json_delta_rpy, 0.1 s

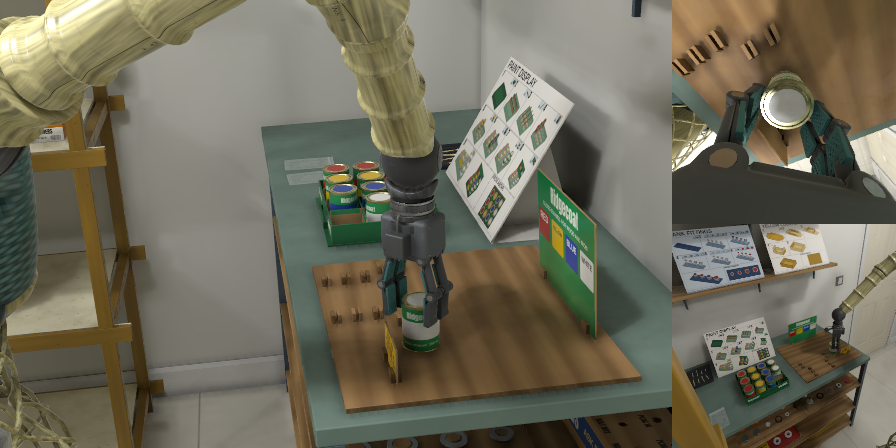R 584 -464 932, 0 0 -100, 23 -97 1, 60. Base. Camera -255 -1405 1574, 55 74 -37, 79 -61 -5

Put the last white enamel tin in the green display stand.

{"arm": {"position": {"x": -0.3, "y": 0.2, "z": 1.0}, "grip": 0.39}}
